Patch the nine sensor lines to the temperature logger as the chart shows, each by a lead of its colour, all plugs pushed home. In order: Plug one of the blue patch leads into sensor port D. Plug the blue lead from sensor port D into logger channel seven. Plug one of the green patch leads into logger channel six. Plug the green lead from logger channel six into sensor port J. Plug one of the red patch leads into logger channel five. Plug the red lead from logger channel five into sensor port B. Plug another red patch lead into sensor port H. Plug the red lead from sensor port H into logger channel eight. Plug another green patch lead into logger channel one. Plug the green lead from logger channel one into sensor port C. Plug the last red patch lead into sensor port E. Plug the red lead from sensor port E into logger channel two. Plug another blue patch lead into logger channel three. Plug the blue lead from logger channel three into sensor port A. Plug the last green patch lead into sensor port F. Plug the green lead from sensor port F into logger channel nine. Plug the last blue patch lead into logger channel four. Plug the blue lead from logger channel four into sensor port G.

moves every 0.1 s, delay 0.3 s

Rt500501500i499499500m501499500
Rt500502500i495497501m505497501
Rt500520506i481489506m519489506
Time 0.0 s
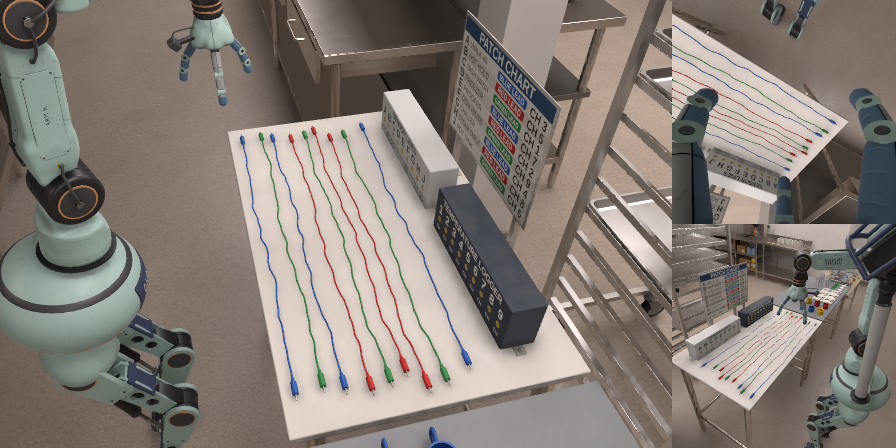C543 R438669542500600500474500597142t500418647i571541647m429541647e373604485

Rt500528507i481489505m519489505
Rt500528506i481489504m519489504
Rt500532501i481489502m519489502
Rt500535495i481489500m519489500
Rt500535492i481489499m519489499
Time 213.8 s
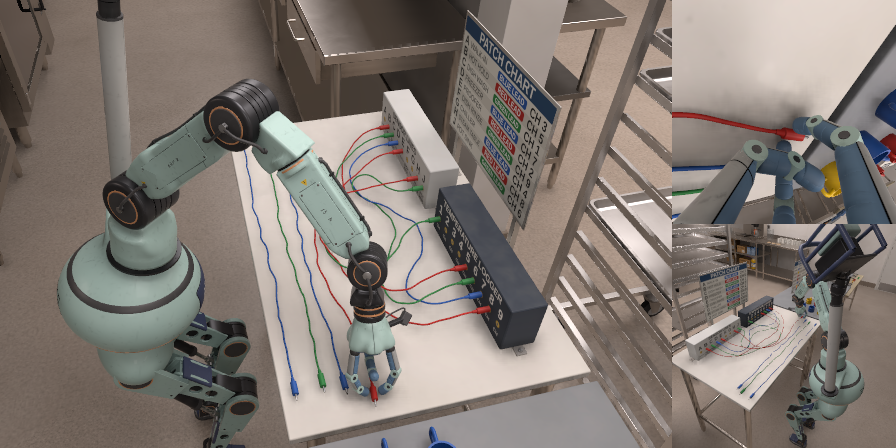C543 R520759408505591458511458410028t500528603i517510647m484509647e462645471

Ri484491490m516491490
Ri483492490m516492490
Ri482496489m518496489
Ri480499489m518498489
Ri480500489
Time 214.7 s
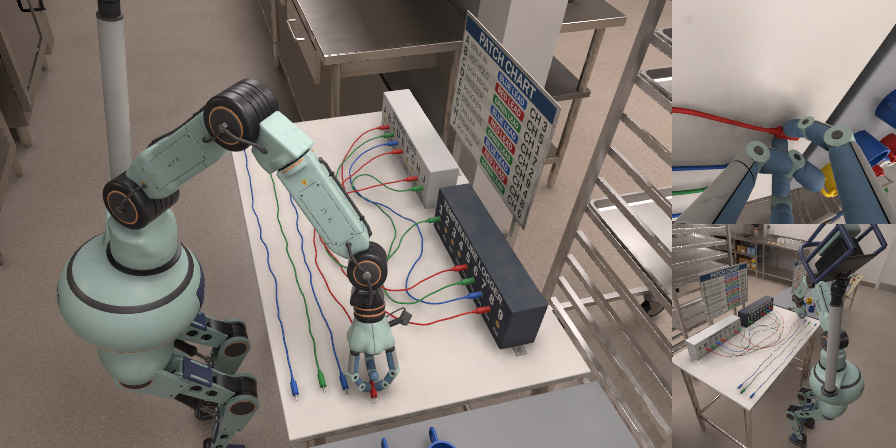C543 R520759408505591458511458410017t500528603i511502643m489501643e462645471

R500490500500498500500
R501480502500495500500
R502477510500490500500
R505479520500486500500
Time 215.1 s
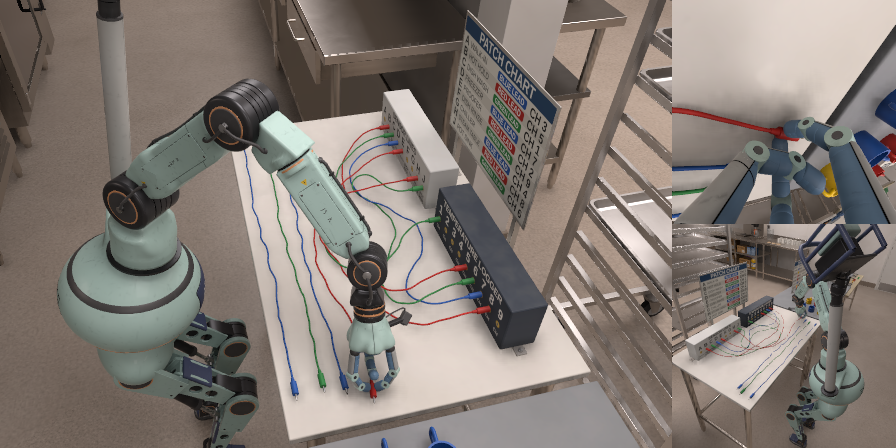C543 R520758408506591458512458410017t500528601i510502643m489501643e461644471

R508485530500483500500
R509493536500482500500
R510496538500481500500
R510496538500482500500
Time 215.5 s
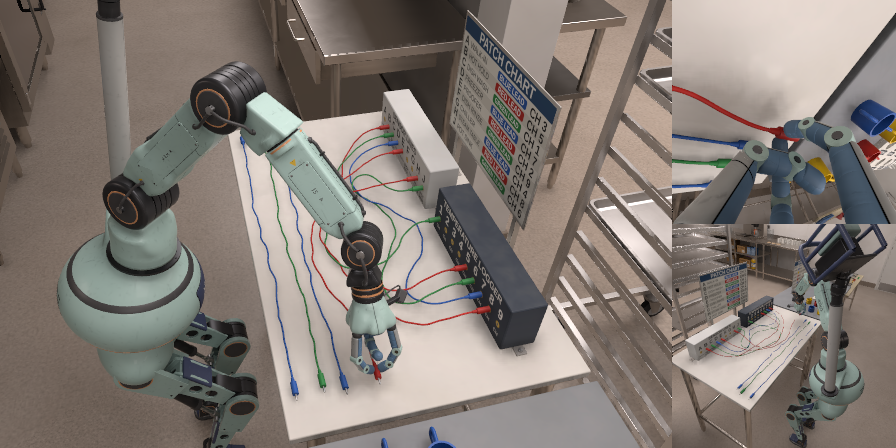C543 R522749417514591460529458414017t500528601i510503643m489501643e455638477

R510496537500482500500
R510497537501481500500
R511496539501481500500
R510496538500482500500
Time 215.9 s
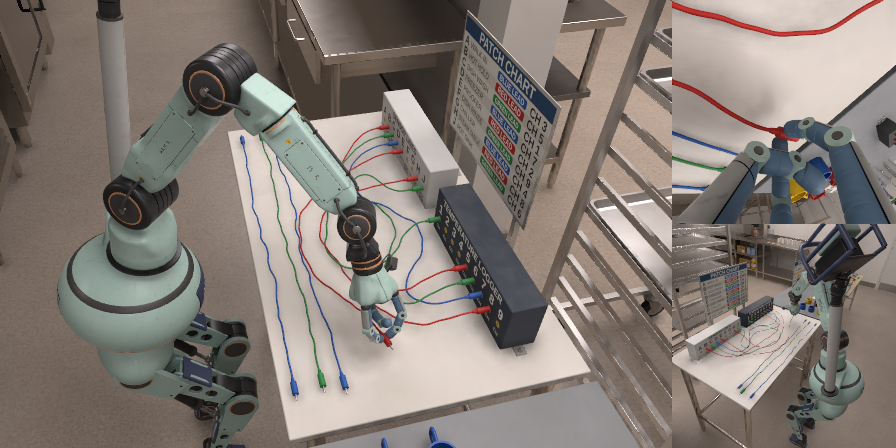C543 R527747433525590465552457426017t500528601i510503643m489501643e452634483

R510496537500481500500
R510497537501481500500
R510497538501481500500
R510497538501481500500
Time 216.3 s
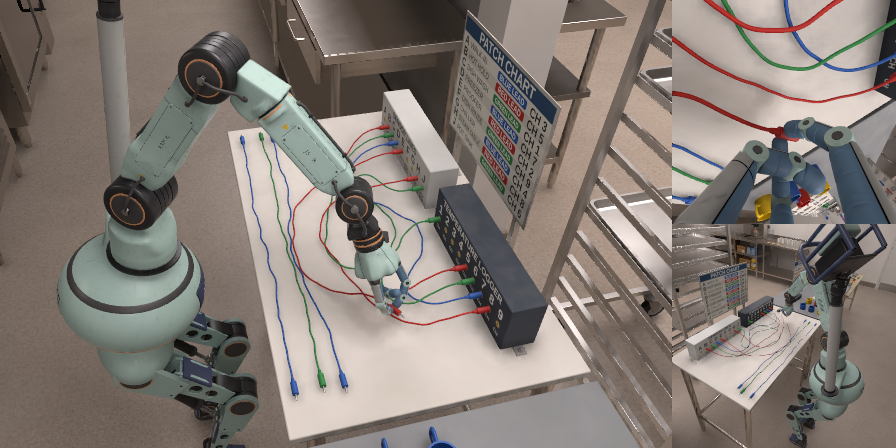C543 R532745451534590473571457445017t500528601i510503643m489501643e449631488

R510496537500481499500
R510496538500481499500
R510496538501482500500
R511496537501482500500
